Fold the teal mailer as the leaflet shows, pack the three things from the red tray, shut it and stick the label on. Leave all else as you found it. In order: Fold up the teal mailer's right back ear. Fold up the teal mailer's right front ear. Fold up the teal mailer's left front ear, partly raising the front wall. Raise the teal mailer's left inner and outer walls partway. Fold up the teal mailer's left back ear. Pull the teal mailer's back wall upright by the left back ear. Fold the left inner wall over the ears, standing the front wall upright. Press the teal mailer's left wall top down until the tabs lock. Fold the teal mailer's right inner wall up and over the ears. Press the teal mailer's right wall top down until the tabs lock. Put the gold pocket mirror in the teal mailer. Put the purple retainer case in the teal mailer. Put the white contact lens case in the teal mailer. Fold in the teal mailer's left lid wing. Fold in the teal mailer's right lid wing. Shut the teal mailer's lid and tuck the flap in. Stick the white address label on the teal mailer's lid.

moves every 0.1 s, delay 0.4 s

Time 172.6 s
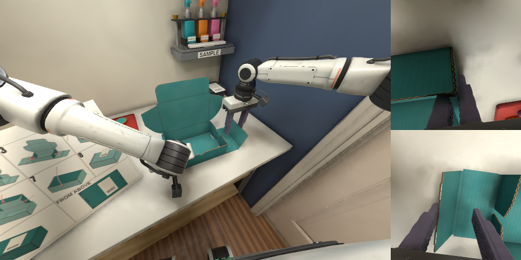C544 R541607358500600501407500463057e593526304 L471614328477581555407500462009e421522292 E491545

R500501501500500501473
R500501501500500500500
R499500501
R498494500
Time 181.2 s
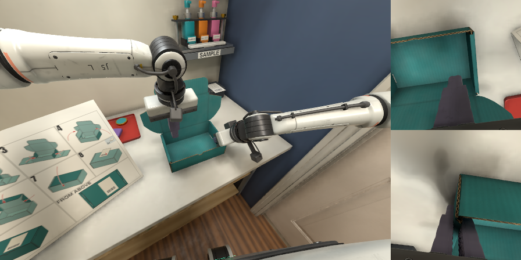C544 R523611349477580555408500462008e607531297 L483587335494598520407502462000e420515290 E491545

L547508532501502488500
L547515528501501489500
L543521523501501491500
L527521515501501495500
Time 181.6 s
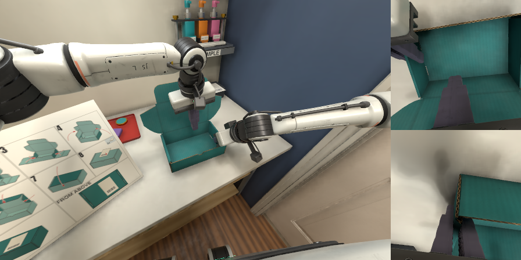C544 R523611349477580555408500462008e607531297 L503589348509598519408515464000e434522294 E491545

L509518507
R503516503 L501516503501500499500
R503517503 L500516502
R503518503 L500520501
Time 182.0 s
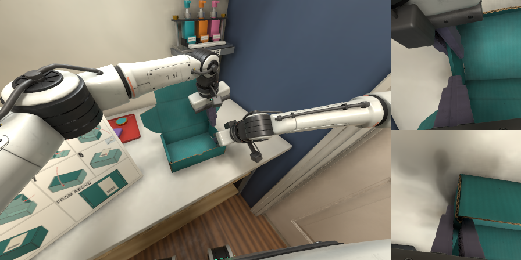C544 R523611349477580555408500462008e606531297 L520597357521596519410526466000e449531295 E491545

R503519503 L500525501
R503519503499501500507 L500527501
R503519503499501499507 L500527501
hold
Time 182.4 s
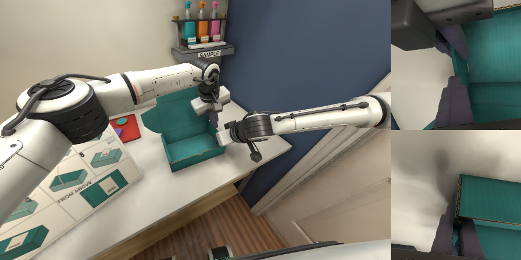C544 R523612350477580555408500462009e607531298 L520599358522595521410529466000e448533296 E491545

R503519502 L500527502
R503516503499501499507
hold
hold
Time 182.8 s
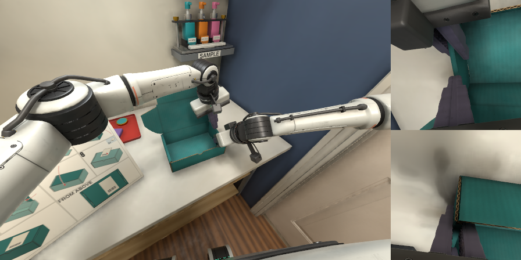C544 R523614350476580555408499462010e607532298 L520599358524595521411530466000e448533296 E491545

hold
hold
R501505502499501499520
R500500501
R498497502500500499500
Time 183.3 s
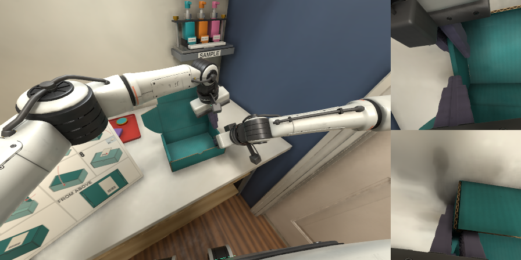C544 R523615350476580555408499462010e607533298 L520599358524595521411530466000e448533296 E491545

L497523500
R500501504 L496504500
R500498504 L493483499499500504530
R500482502 L478474487500499505500
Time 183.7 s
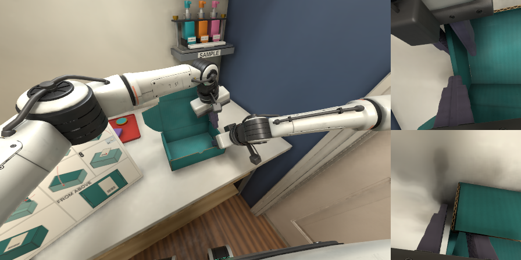C544 R523614349477581554407499462030e606532298 L521599358524595521411530466000e448533296 E491545

R500464499e504480494 L457477471500499508500e456472498
R500458500e505476492 L445485466499499509500e451473495
R501460500e504478492 L444488465498498509500
R505463496495500498500 L445487464497498510500
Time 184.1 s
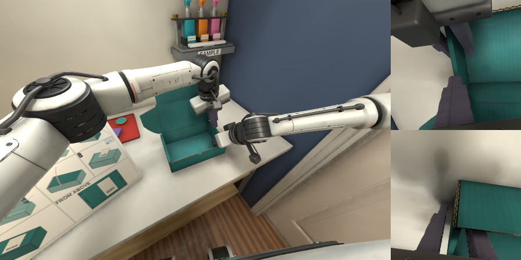C545 R522610348478581554407500462030e606530296 L516593354519596519410525465000e443528294 E491545

R510465491489500495500 L445486464497499510500
R515471485484500493500 L445487465497499510500
R518478480482500492500 L449489467497499509500
R513488485488500495500 L468493479498499506500
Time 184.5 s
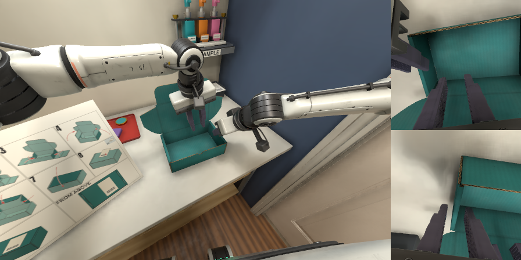C545 R524593348479583552407500462030e608520292 L492586339506598519408513463030e422517291 E491545

hold
hold
L500501500
hold
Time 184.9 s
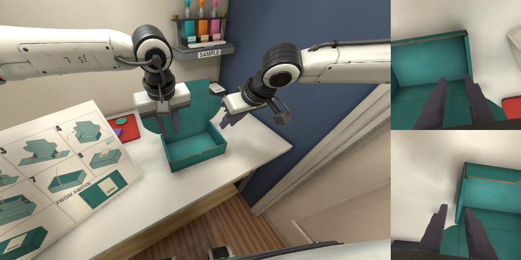C545 R529582341486593534408500462030e608514290 L473582327495598517407502462030e408512284 E491545

hold
L500500499
R500502499 L500500497
hold
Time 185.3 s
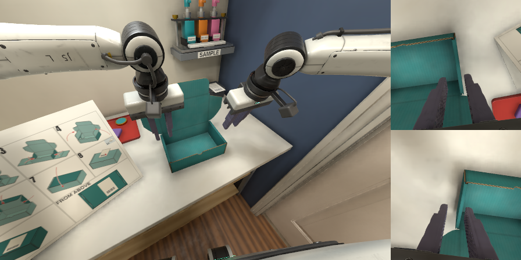C545 R530582341487594532408500462030e608514290 L472581327494598516408500462030e408512284 E491545

hold
hold
R501497500e499495499 L500497500
R501490500e500489499 L500491500e501489499
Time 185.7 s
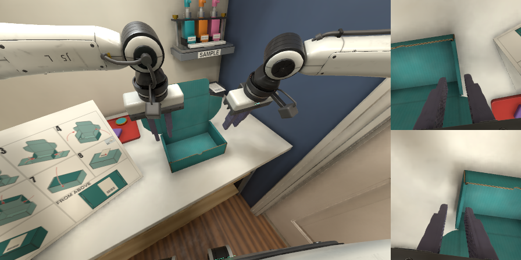C545 R530583340487594532408500462030e608514290 L472581326494599516408500462030e408512284 E491545

R500483500e500483500 L500483500e501481499
R500477500e500479500 L500477500e501478500
R500475500e500478500 L500475500e501478500
R500477500e500479500 L500477500e501479500
R500480500e499480500 L500480500e500480500
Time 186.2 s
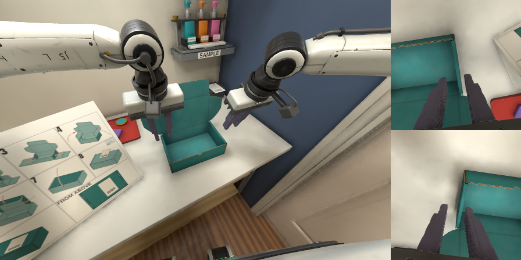C545 R530582340487594532408500462030e608512290 L472581326494599516408500462030e408510284 E491545

R500481500e499480500 L500482500e500481500
R500482500e500481501 L500482500e500481500
R500483500e500481501 L500483500e500481501
R500489500e500484501 L500489500e500485501
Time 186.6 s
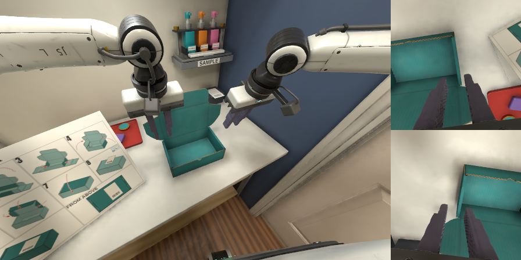C545 R530581340487594532408500462030e608512290 L472579326493599516408500462030e408509284 E491545

hold
hold
hold
L500498500
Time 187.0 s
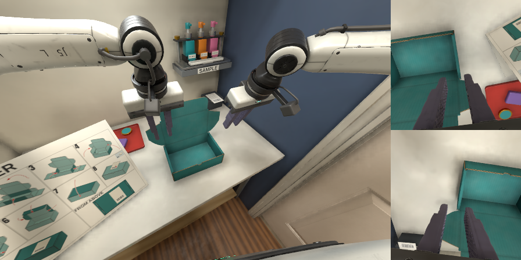C545 R530582341487594532407500462030e608513290 L472581326494599516408500462030e408511284 E491545

hold
B500500499
B498500491
B496500479
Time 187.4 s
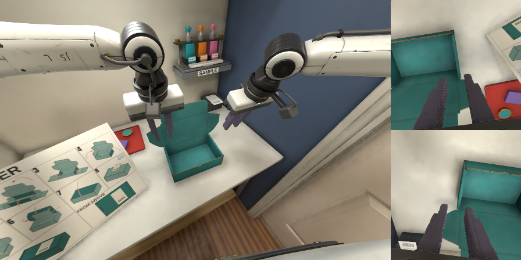C545 R530583340487594532408500462030e608513290 L472581326493599516408500462030e408511284 E491545

B494500466
L502500500 B491500455
R501500500 B489501445
B488501437
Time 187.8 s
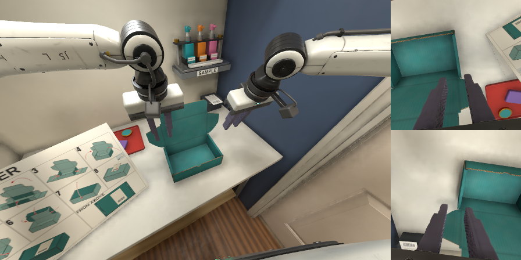C545 R530583340487594532408500462030e609513288 L472581326494599516408500462030e409511284 E491545

R501499499 B487501431
B486501428
L501499500 B486501427
B487501428
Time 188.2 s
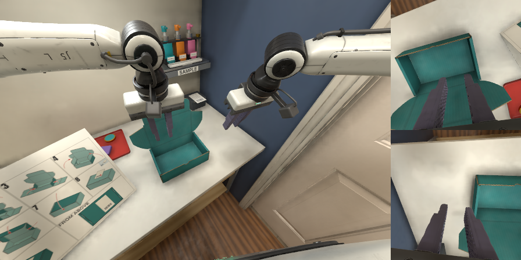C545 R530583340487594532408500462030e610513286 L472581326494599516408500462030e410511286 E491545

L500500500 B488501432
B488501438
B490500446
B492500456
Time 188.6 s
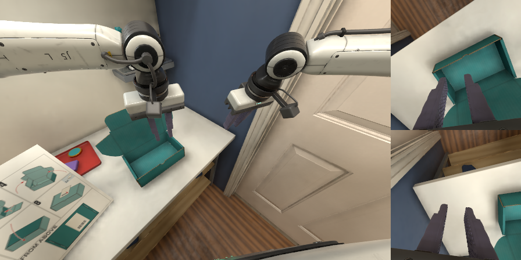C545 R531582340487594532408500462030e609513290 L472581326493599516408500462030e408511284 E491545

L499500500 B494500467
R499501501 B496500480
R498500500 L498500500 B498500492
R498500501
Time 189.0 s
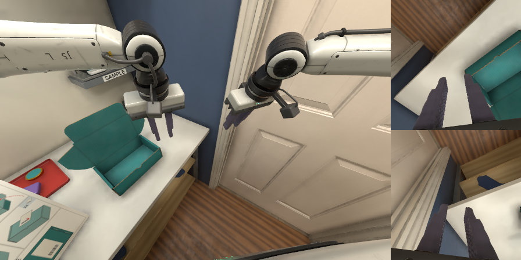C544 R530582340487594532408500462030e610513288 L472581326493598516408500462030e410511285 E491545

hold
hold
hold
E502500
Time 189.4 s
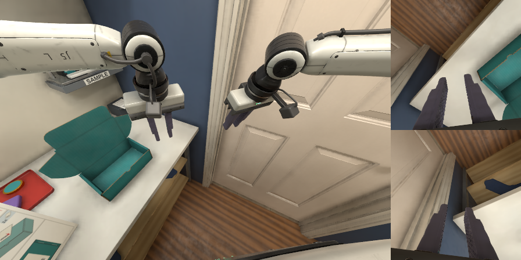C545 R530582340487594532408500462030e608513290 L472581326493598516408500462030e408511284 E491545

E517500
E544499
E577499
E607498
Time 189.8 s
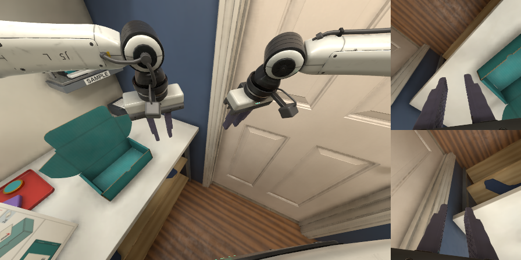C545 R530582341487594532407500462030e608513290 L472581326494599516408500462030e408511284 E491545

E628498
E637497
E632497
E614498
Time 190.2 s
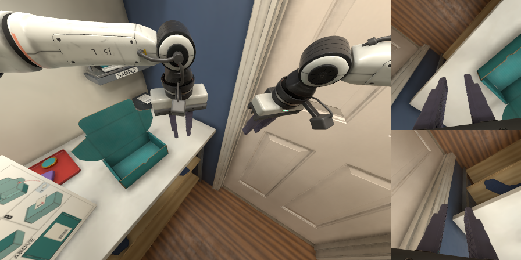C544 R566583323499594535400500496030e621513248 L506581329499599517400500496030e432511312 E512544

E584498
E549499
hold
hold
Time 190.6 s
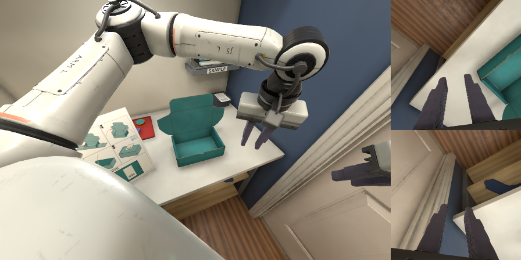C544 R602583278516594531411500545030e614513186 L552581313508599515411500545030e479511334 E541544

hold
hold
hold
hold
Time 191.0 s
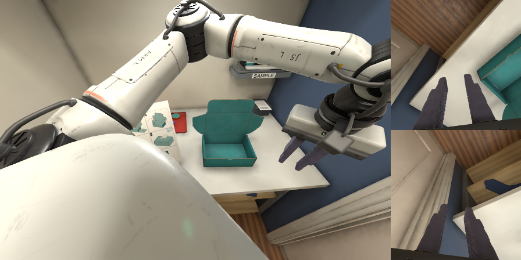C543 R608583260521594528420500560030e605513167 L565581302510599514420500559030e496511335 E550544

L484490521500500500540
L468481542500500500540
L462478549500498500540
L462478548500494500540
L464478547501488500536e455496511
L463478548502482501500e460495506
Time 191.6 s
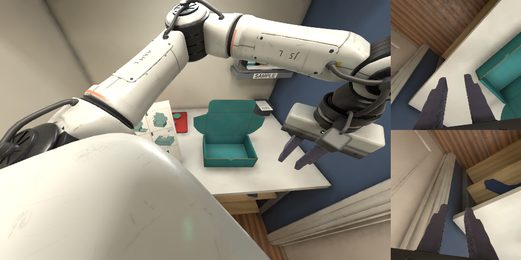C543 R608583260521594528420500560030e604513167 L561578309510598514420500560030e487511341 E550543

L462481549502478501500e463498504
L462484549502478500500
L461488549502478500500
L460493550502478501500
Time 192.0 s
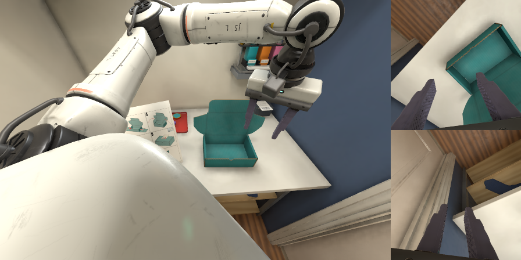C543 R608583260521594528420500560030e604514167 L544569330509598516413501549074e466510347 E550544

L460498550503478501500
L460503549503478500500e471508499
L459510548502479500500
L459515547502481500500
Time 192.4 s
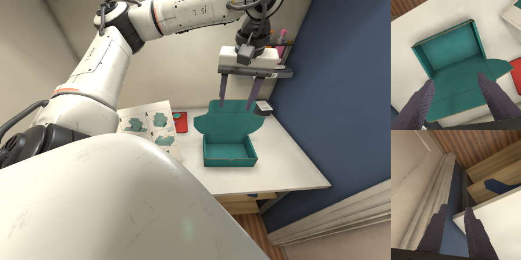C543 R608583260521594528420500560030e605513167 L527562352503598520401500516074e450513348 E550544

L460521545502488501500
L462525544
L463528543
L463531542
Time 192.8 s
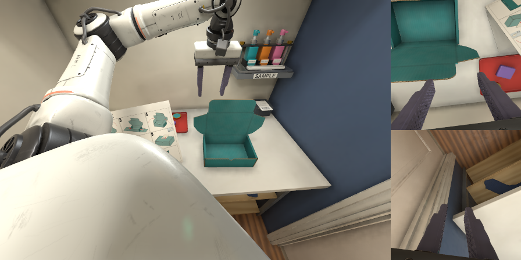C543 R608583260521594528420500560030e605514167 L509565374496597522401500484074e438519348 E550544

L465534542
L468536541
L471540539
L475545537e501506501
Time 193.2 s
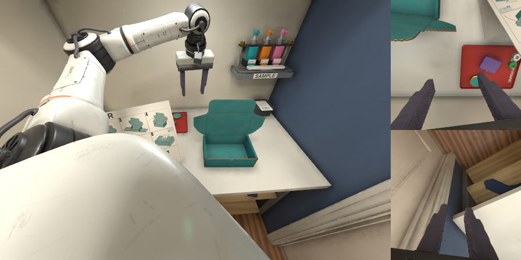C543 R608583260521594528420500560030e605514167 L492576393494597523403500477074e428527346 E550544

L479549534
L484551532501500499500
L488556527
L493554522
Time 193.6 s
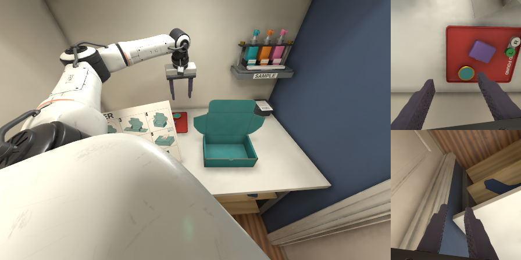C543 R608583260521594528420500560030e605514167 L477594411494597523403499477074e426532346 E550544

L498533513
L501511504
hold
hold
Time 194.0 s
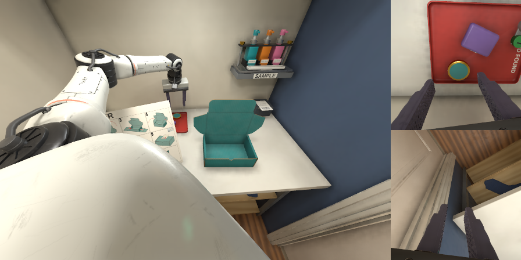C543 R608583260521594528420500560030e605513167 L470618424494597523403499476074e433537349 E550544

hold
hold
L502499500
hold
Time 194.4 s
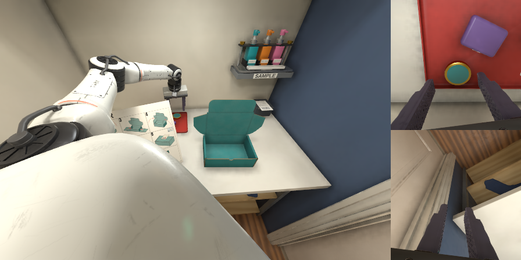C543 R608583260521594528420500560030e605513167 L469623427494597523403500477074e434538350 E550544

hold
hold
L496517507
L492532514500500500496
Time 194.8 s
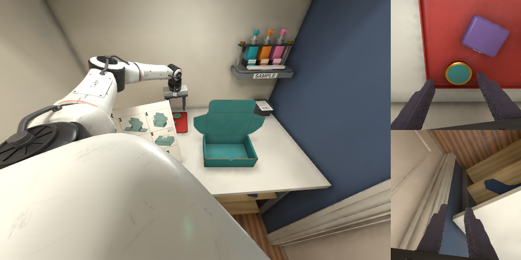C543 R608583260521594528420500560030e605513167 L470623427494597523403500477074e435537350 E550544

L494531512
L498521507
L499513504
L499509502
